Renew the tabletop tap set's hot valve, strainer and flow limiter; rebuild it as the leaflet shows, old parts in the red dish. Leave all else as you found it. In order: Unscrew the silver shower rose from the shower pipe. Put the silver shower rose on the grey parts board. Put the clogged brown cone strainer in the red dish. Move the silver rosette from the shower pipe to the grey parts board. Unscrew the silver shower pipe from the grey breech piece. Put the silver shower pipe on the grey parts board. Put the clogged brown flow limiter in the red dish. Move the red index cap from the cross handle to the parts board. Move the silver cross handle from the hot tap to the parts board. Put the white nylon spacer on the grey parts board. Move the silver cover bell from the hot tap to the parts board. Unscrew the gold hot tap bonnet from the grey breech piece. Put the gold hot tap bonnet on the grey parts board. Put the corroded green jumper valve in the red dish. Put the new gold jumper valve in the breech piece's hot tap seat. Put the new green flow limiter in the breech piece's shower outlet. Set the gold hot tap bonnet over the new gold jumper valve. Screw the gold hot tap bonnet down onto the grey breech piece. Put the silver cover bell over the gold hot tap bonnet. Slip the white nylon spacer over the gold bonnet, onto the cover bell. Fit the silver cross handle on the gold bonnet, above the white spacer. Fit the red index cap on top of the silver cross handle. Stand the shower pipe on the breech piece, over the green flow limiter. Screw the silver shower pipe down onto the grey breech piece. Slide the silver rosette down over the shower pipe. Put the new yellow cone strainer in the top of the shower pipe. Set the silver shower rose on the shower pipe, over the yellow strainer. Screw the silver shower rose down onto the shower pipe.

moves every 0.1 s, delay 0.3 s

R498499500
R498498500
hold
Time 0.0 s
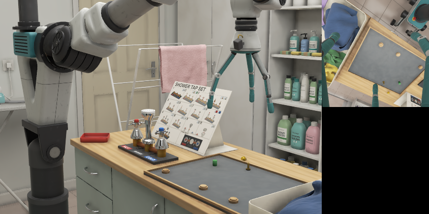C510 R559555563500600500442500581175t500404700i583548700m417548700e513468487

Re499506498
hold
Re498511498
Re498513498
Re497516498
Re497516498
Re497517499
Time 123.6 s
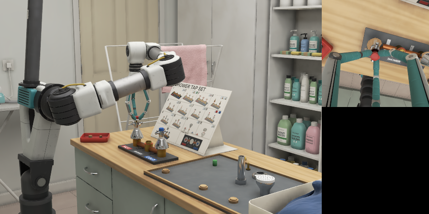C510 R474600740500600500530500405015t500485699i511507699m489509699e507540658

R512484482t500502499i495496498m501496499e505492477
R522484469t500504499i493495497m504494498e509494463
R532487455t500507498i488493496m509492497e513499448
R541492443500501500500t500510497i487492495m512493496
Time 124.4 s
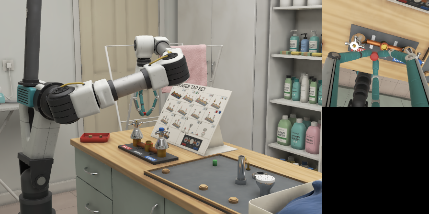C510 R485593725500600501530501405014t500484698i510506699m489507698e510537644

R549516430
R549527431499501500500e493526425
R549535431t500509497m510493496e488527427
R549541431e483527427
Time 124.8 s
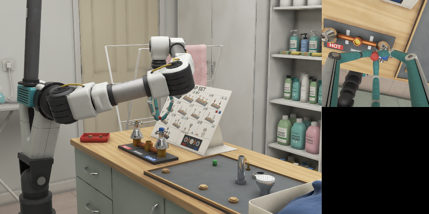C510 R501594703500600500529500404014t500485698i510507699m490508698e513542620

R547542433
R543545438
R535544449
R526544462
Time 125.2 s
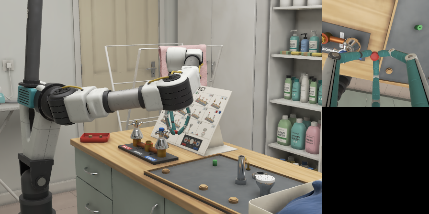C510 R517605681499600500529500404014t500484698i510506699m490508698e510550597

R516538476
R507530487
R502520495
hold
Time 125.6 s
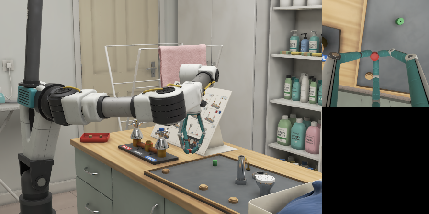C510 R528619665499600500529500404014t500484698i510506699m490508698e504558582

Rt500510497i489491495m511492496
hold
hold
hold
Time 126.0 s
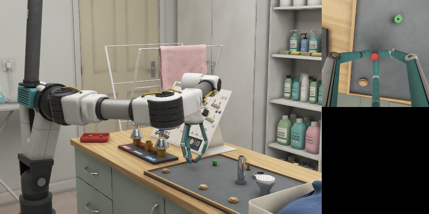C510 R530626663500600500529500404014t500484698i510506699m490508698e503561579

R499503500t500509497i489492495m509493496
R499507500
R499511500t500508498i490492496
R498512501501501499500t500510497i489492495m510492496
R498511501t500511497i488491495m511492495
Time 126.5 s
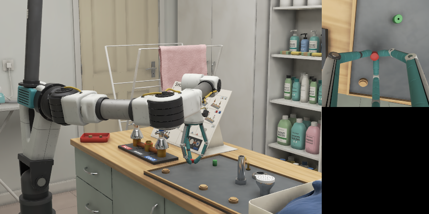C510 R530627663500600500529500404014t500484698i510506699m490508698e503561579

R498508501t500508498i491494497m508494497
R499504500500500500500t500503499i497498499m503498499
Rt500499500i501500500m499500500
Rt500499500i501501500m499501500
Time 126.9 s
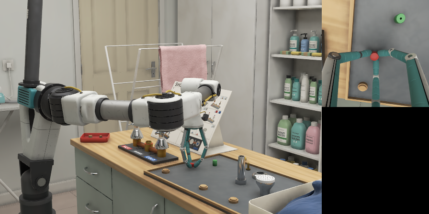C510 R530631663500600500528500404014t500484699i511506699m490508698e502562579

Rt500498500i502501500m499501500
Rt500498500i503502501m498502500
Rt500494500i507504501m494504500
Rt500493501i511506501m492504501
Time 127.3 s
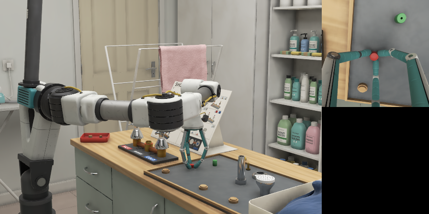C510 R530631663500600500528500404017t500482699i511506699m488508699e502563578

Rt500493501i512507501m492503501
Rt500495501i510506501m493502501
R499497500
R499492500t500502499i497499499m502498499
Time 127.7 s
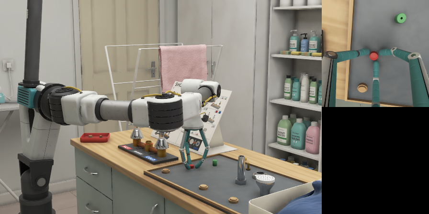C510 R530631663500600500528500404027t500477699i515508699m484511699e502563578

R499480500t500517495i479488493m520488493
R498465501t500524492i470483489m529483489
R494448506500501500500t500511497i485491495m514492495e502484505
R489436513500502500500t500486503i512508504m488508504
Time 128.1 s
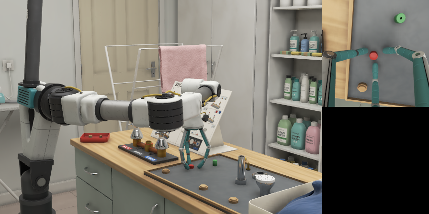C510 R530631663500600500528500404034t500476699i521512698m480511698e502562578

R480429526500505500500t500475505i524515506m476516506
R470431538499507500500t500478504i523514505m476515505
R460443551499509500500
R452458560499511500500e517475553
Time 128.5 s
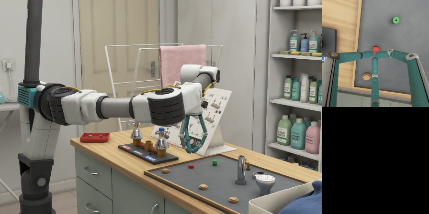C510 R528615665500600501527501404015t500482697i510506696m490506696e503559580

R448475565500512500500e515477557
R446486567500513500500
R446494567500513500500
R447498568500513500500
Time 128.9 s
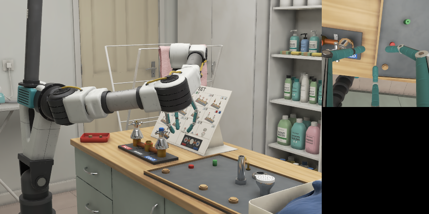C510 R519600678500600500519500402055t500466699i529517699m470517699e508550594

R446499568500513500500e504486569
R446499568501513501500e499485569
R446499567501513500500
R447499567501513500500
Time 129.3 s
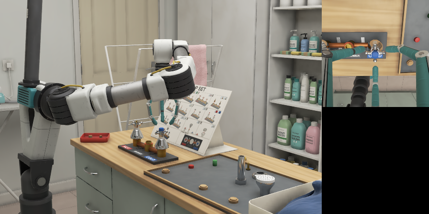C510 R503596699501600499505499400056t500466699i529517699m470517699e512544614

R450499563501513500500
R455499556501511500500
R465499543501509500500
R475499530501506500500
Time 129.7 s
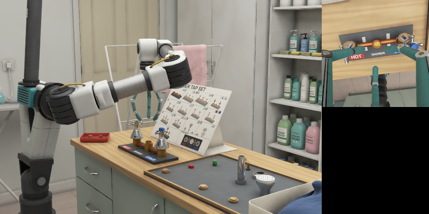C510 R487596720500600499491499400056t500466699i529517699m470517699e512539637

R485499517
hold
hold
hold
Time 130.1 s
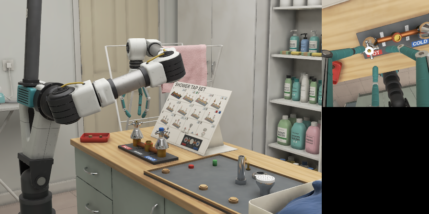C510 R475596737500600500480500402056t500466699i529517699m470517699e507536655

hold
R499506500500499500500
R499514500500497500500
R499523500
R498527501t500503500i498499500m502499500
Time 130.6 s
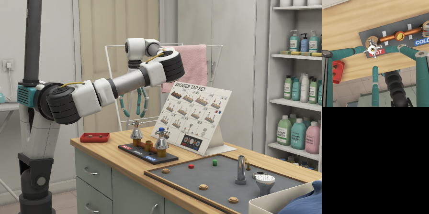C510 R474596738500600500479500402056t500466699i529517699m470517699e507536656

R498523501t500505500i496498500m504498500
R498516500
Rt500505500i496498500m503498500
Rt500505500i497498500m503498500
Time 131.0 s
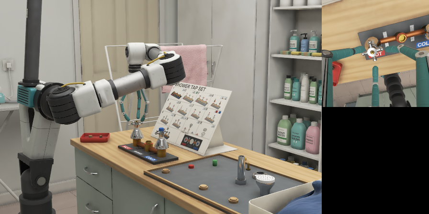C510 R474602738500600500481500402055t500466699i529517699m470517699e508539657

Rt500505500i501500500m503498500
Rt500501500i499499500m500499500
Rt500505498i492495498m507496498
Rt500510497i484491496m513492496
